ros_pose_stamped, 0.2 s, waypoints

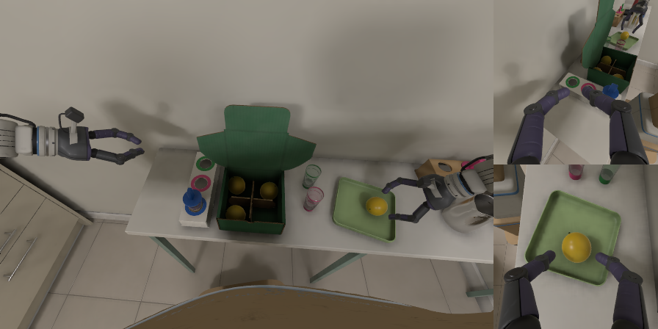R 309 -473 929, 19 47 -86, 97 -23 9, 64, tips 0 -41 146, 0 40 146. L 475 215 1106, 29 -79 -54, -94 -34 -1, 18, tips 0 18 146, 0 -17 147. Base. Head -8 54. Camera 88 -11 1516, 58 -8 -81, -14 -99 0
right_pose: {position: {x: 0.3092, y: -0.4728, z: 0.9287}, orientation: {x: -0.749, y: -0.608, z: -0.232, w: 0.127}}
right_gripper: {position: 0.0636}
right_thumb: {thumb_x: 0.0000, thumb_y: -0.0406, thumb_z: 0.1459}
right_index: {index_x: 0.0000, index_y: 0.0396, index_z: 0.1462}
left_pose: {position: {x: 0.4751, y: 0.2147, z: 1.1062}, orientation: {x: 0.718, y: -0.506, z: 0.392, w: 0.273}}
left_gripper: {position: 0.0182}
left_thumb: {thumb_x: 0.0000, thumb_y: 0.0176, thumb_z: 0.1457}
left_index: {index_x: 0.0000, index_y: -0.0172, index_z: 0.1466}
base: {forward: 0.0000, left: 0.0000, turn_left: 0.000}
head: {pan: -0.137, tilt: 0.942}

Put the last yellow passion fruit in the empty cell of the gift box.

right_pose: {position: {x: 0.3142, y: -0.4615, z: 0.9080}, orientation: {x: -0.747, y: -0.609, z: -0.234, w: 0.127}}
right_gripper: {position: 0.0640}
right_thumb: {thumb_x: 0.0000, thumb_y: -0.0410, thumb_z: 0.1460}
right_index: {index_x: 0.0000, index_y: 0.0402, index_z: 0.1462}
left_pose: {position: {x: 0.4744, y: 0.2145, z: 1.1066}, orientation: {x: 0.717, y: -0.509, z: 0.390, w: 0.273}}
left_gripper: {position: 0.0180}
left_thumb: {thumb_x: 0.0000, thumb_y: 0.0183, thumb_z: 0.1457}
left_index: {index_x: 0.0000, index_y: -0.0178, index_z: 0.1467}
base: {forward: 0.0005, left: 0.0008, turn_left: 0.001}
